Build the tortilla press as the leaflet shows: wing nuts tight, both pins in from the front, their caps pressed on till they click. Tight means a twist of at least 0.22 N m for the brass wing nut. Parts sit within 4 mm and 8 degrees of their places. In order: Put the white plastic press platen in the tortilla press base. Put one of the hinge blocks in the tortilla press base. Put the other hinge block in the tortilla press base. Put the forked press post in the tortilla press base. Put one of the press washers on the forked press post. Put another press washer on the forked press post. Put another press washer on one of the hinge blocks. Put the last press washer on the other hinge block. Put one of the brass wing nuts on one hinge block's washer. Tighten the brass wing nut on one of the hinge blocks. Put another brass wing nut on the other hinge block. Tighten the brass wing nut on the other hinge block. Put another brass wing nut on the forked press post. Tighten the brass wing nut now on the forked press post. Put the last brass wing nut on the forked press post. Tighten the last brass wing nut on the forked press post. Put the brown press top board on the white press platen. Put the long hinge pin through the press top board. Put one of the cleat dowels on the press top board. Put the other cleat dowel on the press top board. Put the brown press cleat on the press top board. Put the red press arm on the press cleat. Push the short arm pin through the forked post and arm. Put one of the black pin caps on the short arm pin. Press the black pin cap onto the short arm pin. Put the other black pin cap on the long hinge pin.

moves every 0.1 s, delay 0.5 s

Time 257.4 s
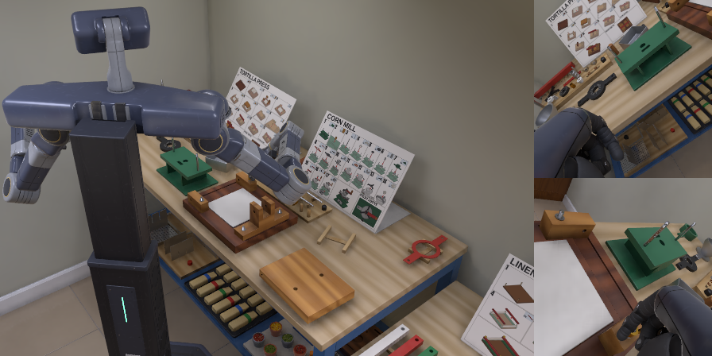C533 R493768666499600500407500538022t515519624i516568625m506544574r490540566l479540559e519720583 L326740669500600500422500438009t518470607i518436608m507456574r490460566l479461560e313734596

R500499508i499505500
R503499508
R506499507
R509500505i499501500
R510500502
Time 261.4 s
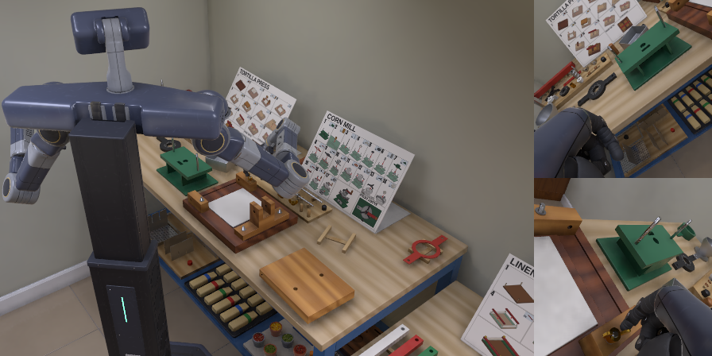C533 R492769673499600500407499537028t515519624i515580626m506544574r490540566l479540559e519720590 L326740670500600500422500438009t518470607i518436608m507456574r490460566l479461560e312734596

R504500488i502490499
R501500488i502490499
R498500488
R495500489
R492500491
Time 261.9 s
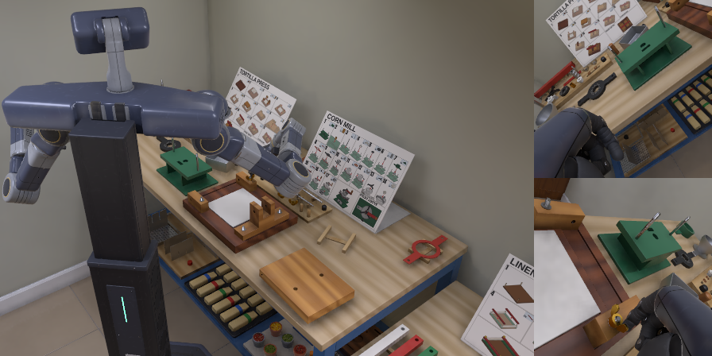C533 R497769671499600500407499538028t515519624i514580625m506544574r490540566l479540559e520719588 L326740670500600500422500438009t518470607i518436608m507456574r490460566l479461560e312734596

R490500495i500502501
R489500498i500505501
R489501500i500507502
R489501502i499510502
R489501506i498512502
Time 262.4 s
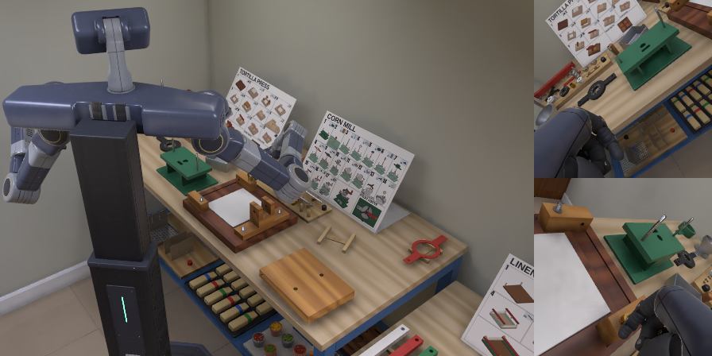C533 R497769666500600500407500538022t515519624i516568624m506544574r490540566l479540559e519720583 L326740669500600500422500438009t518470607i518436608m507456574r490460566l479461560e312734596

R491501509i498515502
R495501512i497516501
R498501510i497511500
R499498503
R500496496e503497496
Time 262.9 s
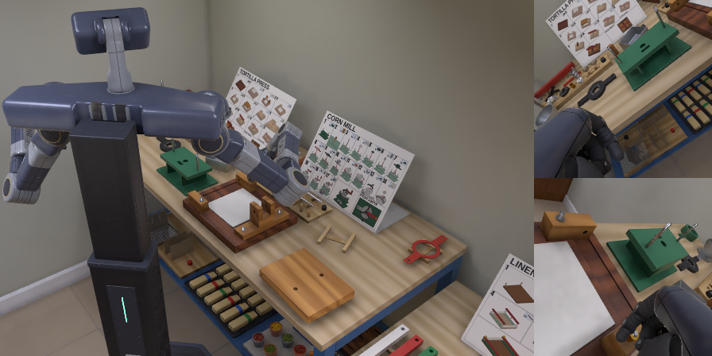C533 R492769665499600500407499537020t515519624i517565624m506544574r490540566l479540559e518721584 L326739669500600500422500438009t518470607i518436608m507456574r490460566l479461560e312734596

R501492494
R501489496i498502499
R501487498i500496500
R501488499i501493500
R501492499i502494500
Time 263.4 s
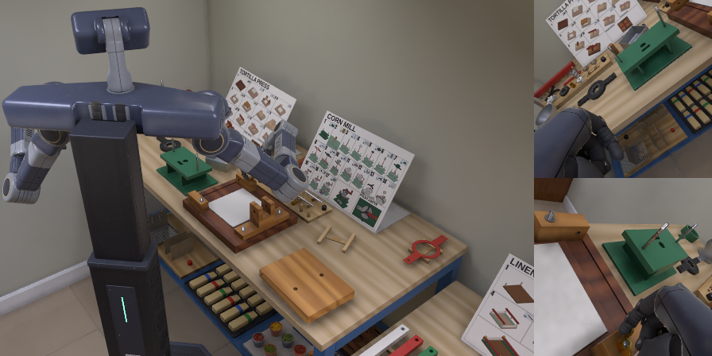C533 R490769669499600499407500537027t515519624i515578626m506544574r490540566l479540559e518721586 L326740670500600500422500438009t518470607i518436608m507456574r490460566l479461560e312734596

hold
hold
Ri500499500
R500500499500499500500t500502500i500497500
R500499500500495500500t500511500i500488500
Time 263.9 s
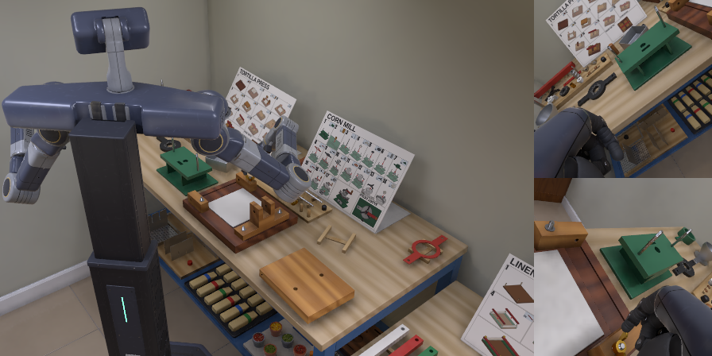C533 R490764668499600500407500538027t515519624i514578626m506544574r490540566l479540559e520719585 L326740670500600500422500438009t518470607i518436608m507456574r490460566l479461560e312734596

R499499501500491500500t500511500i500488500
R498500502500486500500t500503499i500497499
R498500502500483500500t501515496i502485496m500500498r500500498l500500499
R498499502500482499500t500502500i500498500m500500501r500501500l500499500
R498499502500482500500t501513497i502486496m500500499r500500499l500500499
R498500502500481500500t502521491i504478490m500500497r500500497l500500497e501488522
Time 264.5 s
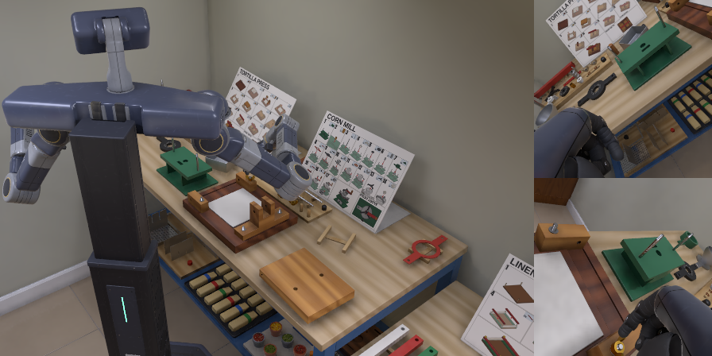C533 R490763668500600500405500531014t515527624i515566626m506544574r490540566l479540559e520718588 L326740669500600500422500438009t518470607i518436608m507456574r490460566l479461560e312734596

R498500502500481500500t500498501i500501501m500500501r500500501l500500501
R498499502500482500500t500498501i499503502m500500497r500501498l500500498
R498500502500482500500t499491504i498511504m500500502r500500502l500500502
R498500502501482500500t499494502
R498500502500482500500
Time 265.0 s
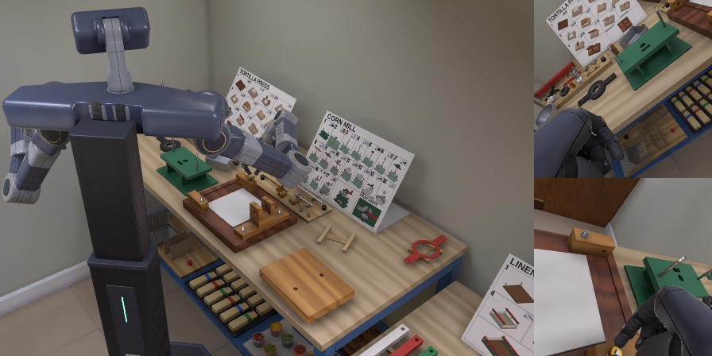C533 R489763669500600500400500501000t516537622i517555623m506544574r490540565l479539559e521715596 L326740670500600500422500438009t518470607i518436608m507456574r490460566l479461560e312734596

R498500502500482499500m500500501r500500501
R498500501500482499500t500499500
R498500501500485500500e495490516
R499500501500489500500
R500499500500494500500
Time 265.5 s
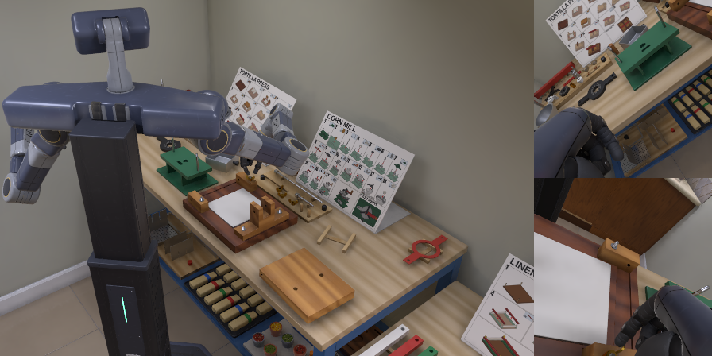C533 R488763671500600500407500463006t515532624i515561625m506544574r490540565l478539559e519709610 L326740670500600500422500438009t518470607i518436608m507456574r490460566l479461560e312734596

R500499499
hold
hold
R500505499500501500500
R500510499500502500500
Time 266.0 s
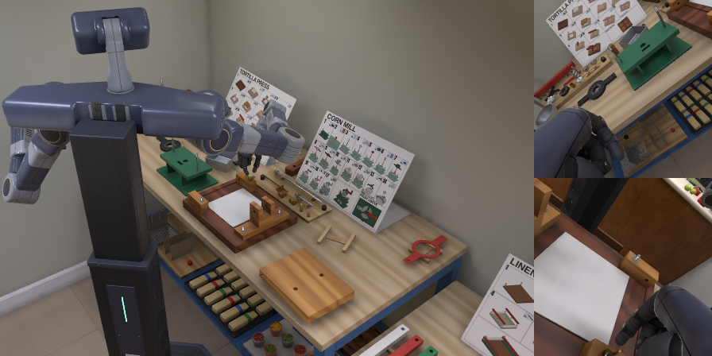C533 R487764672500600500419500442007t515531624i515562625m506544574r490540566l478539559e516705617 L326740670500600500422500438009t518470607i518436608m507456574r490460566l479461560e312734596

R500511499500504500500
R500509499500508500500
R500505498501515500500
R500501498501521500500
R500499498500523500500
R500499499500524500500e506507480
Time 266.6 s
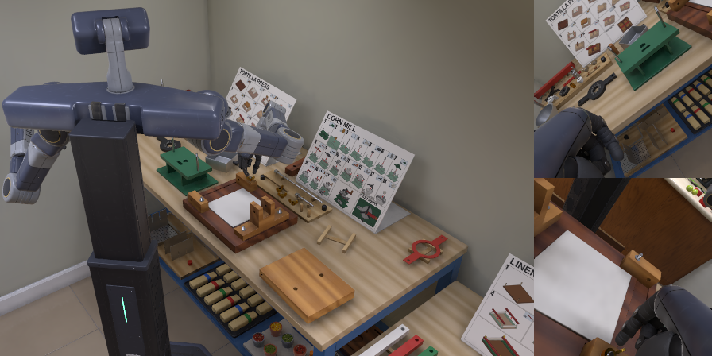C533 R487766672500600500417500444007t515531624i515562625m506544574r490540566l478539559e516707616 L326740670500600500422500438009t518470607i518436608m507456574r490460566l479461560e312734596

R500500499500524500500t502501500
R500499499501524500500
R500499499501524500500t504502500
R501499499500524500500t505502500
R501499499500524500500t506502500e500510477
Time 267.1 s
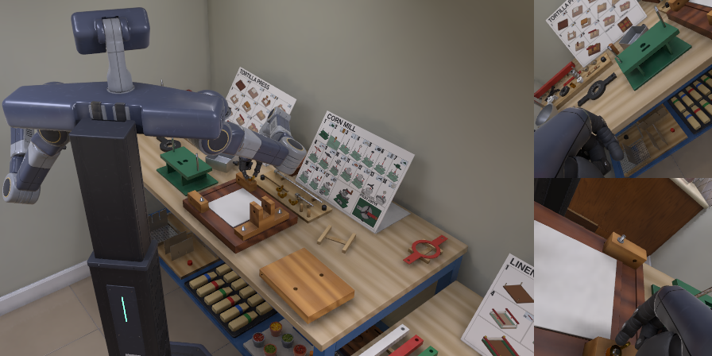C533 R487768672500600500403500474008t513530624i515562626m506544574r490540566l478539559e518712607 L326740670500600500422500438009t518470607i518436608m507456574r490460566l479461560e312734596

R500500499501523500500t507502500
R500500500501518500500
R500499500500512500500t508502500i499499499
R501499500500509500500
R501499500500508500500t509503499i498499499
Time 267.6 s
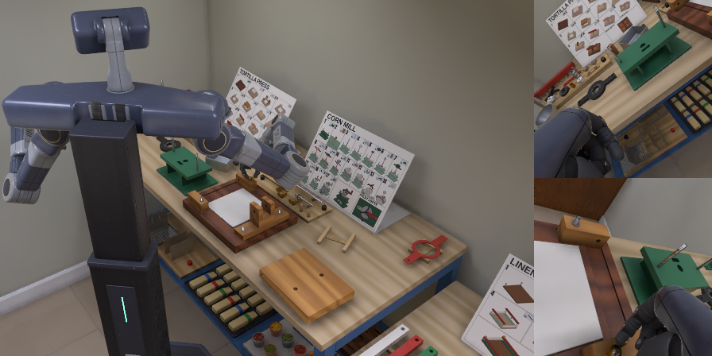C533 R487768672501600500402501519008t512531624i516563626m506544574r490540566l478539559e519718594 L326740669500600500422500438009t518470607i518436608m507456574r490460566l479461560e312734596

R501499500501508500500t510503499
R501499499501509500500e500502492
R500499499500497500500t510503500
Rt511504500
hold
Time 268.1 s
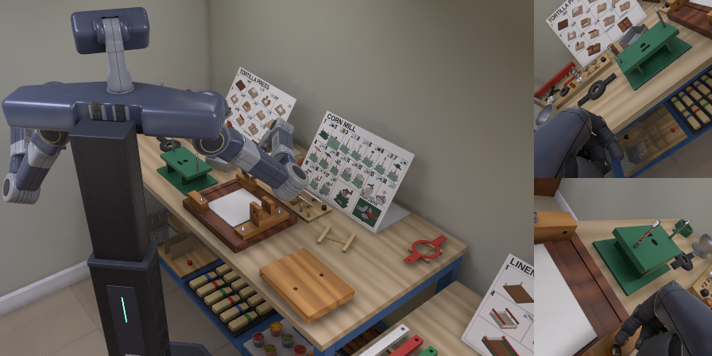C533 R487768672500600500410501544008t512530624i516563625m506544574r490540566l478539559e518721588 L326740670500600500422500438009t518470607i518436608m507456574r490460566l479461560e312734596

Rt510504499
hold
R500499499500504500500i498498500
R500499499500510500500t511504499
R500499499501514500500t505505499i500497499
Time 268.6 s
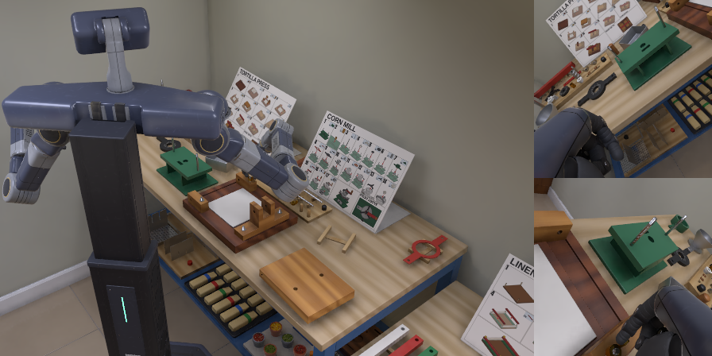C533 R487768672500600499410501545008t514530625i515563625m506544574r490540566l478539559e518721588 L326740670500600500422500438009t518470607i518436608m507456574r490460566l479461560e312734596

R500499499501516500500t503509498i501493498m500500497r500500498l501500498
R501499499500516500500t503508498i501494498r500500497
R501499499500516500500t504507499i500495499m500500497l501500497
R501499500501516500500t505506499m500500497r500500497
R501499500501515500500m500500497r500500497l500500498
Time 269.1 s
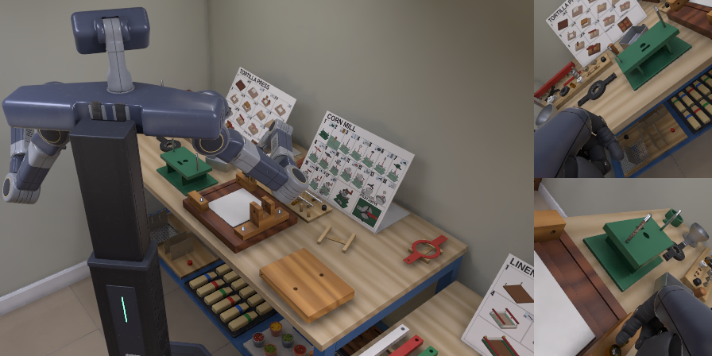C533 R487768672500600500416500554008t513530624i515562626m506544574r490540566l478539559e517722585 L326740670500600500422500438009t518470607i518436608m507456574r490460566l479461560e312734596

R502499500500515500500t508505500i499496499m500500497r500501498l500501498
R503499500500516499500t509504500i499497499m500500499
R503499500500516499500i499498499l500501500
R503499500501516499500t510504500m500500502r499500501l500500501
R503499500501516499500t510503500r499500502l500499502
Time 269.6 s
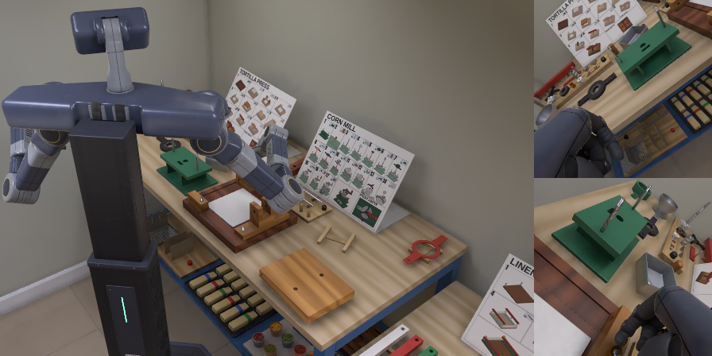C533 R486768672500600500434500575008t506530624i517562626m507544569r490540562l479539556e514727578 L326740669500600500422500438009t518470607i518436608m507456574r490460566l479461560e312734596

R504499500500517500500i498499500m500500503
R504499500500517500500r500500502l500499502
R504499500500516499500
R505499500500514499500t512503501m500500501e492505497
R505500499501511499500r500500501e495503497
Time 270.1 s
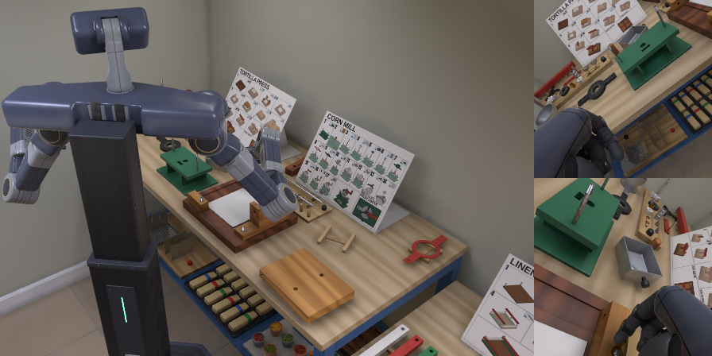C533 R486768672500600500457500590008t504530624i518562625m507544570r490541562l479540556e509731574 L326740670500600500422500438009t518470607i518436608m507456574r490460566l479461560e312734596

R505499499501508499500l501500501e495504498
R505499499500507499500m500500501
R505499499500507499500t513505501
R504499499500507499500
R504500500500506499500
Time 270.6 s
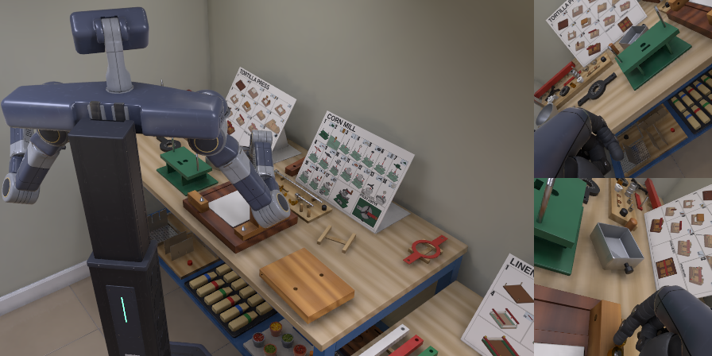C533 R486768672499600500479500598009t502528623i518561626m507544572r490541564l478539558e504735572 L326740670500600500422500438009t518470607i518436608m507456574r490460566l479461560e312734596

Rt502503499
Rt501499500i499502500m500500502r500500502l500500501
Ri498502500
Ri498503500
R506500499500497499500
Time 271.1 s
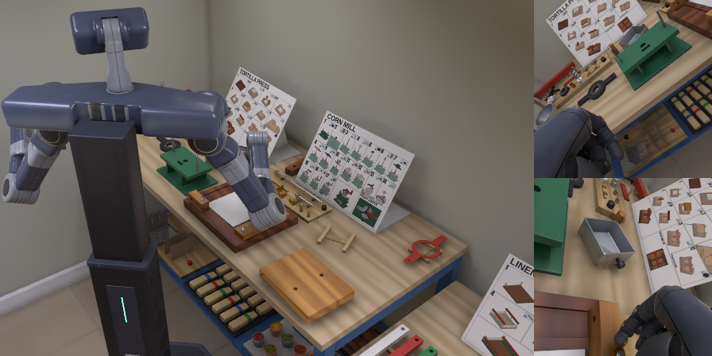C533 R486768672499600500489500599005t514532625i517561626m507544573r490541564l479539558e501737572 L325740669500600500422500438009t518470607i518436608m507456574r490460566l479461560e312734596

R508500499500490499500i498503500
R508500500500485499500i497503500
R507499500500483499500
R506495500500483499500i497504501
R505489500501484499500t498500500
R505483500501488500500
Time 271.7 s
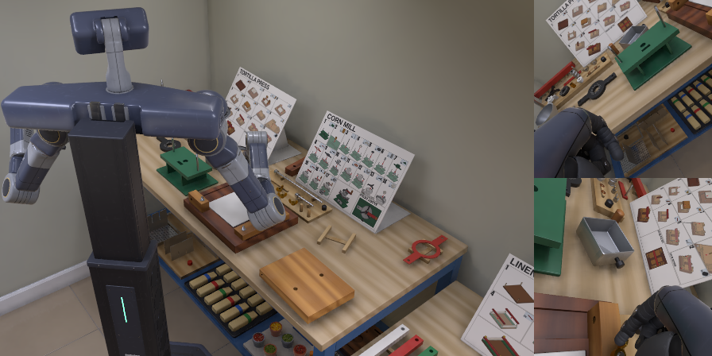C533 R486768672499600500485500599006t515532624i516561625m507544575r490540566l479539559e503735572 L325740669500600500422500438009t518470607i518436608m507456574r490460566l479461560e312734596

R504479500t495500499e514487506
R500483498t499500500i500499500
R499491498i500498499
hold
hold
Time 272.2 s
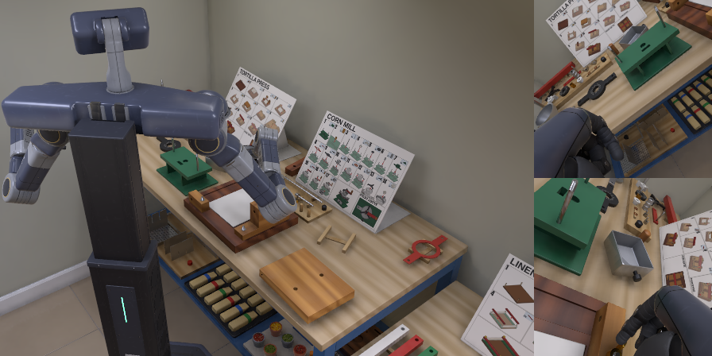C533 R487765672500600500457500590008t517531625i515564626m507544575r490540566l479539559e511729575 L326740670500600500422500438009t518470607i518436608m507456574r490460566l479461560e312734596

hold
R501501499500495500500
R501501499500491500500
R500502499500487500500
R500503499500484500500
